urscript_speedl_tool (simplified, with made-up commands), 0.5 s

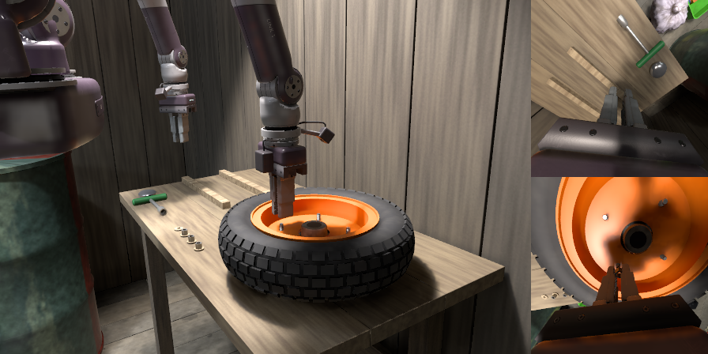R 21 259 716, -1 100 0, 47 1 -88, 12. L -253 193 1166, 0 100 0, -90 0 43, 13. Base. Camera 380, -1 27 96, 100 4 0

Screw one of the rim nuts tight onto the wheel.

right: speedl(in_tool([-0.004, -0.005, 0.012, 0.00, -0.01, 0.00]), a=5)
right: rq_move(235)
left: speedl(in_tool([0.000, 0.000, 0.000, 0.00, 0.00, 0.00]), a=5)
left: rq_move(219)
set_base([0.000, 0.000, 0.000])
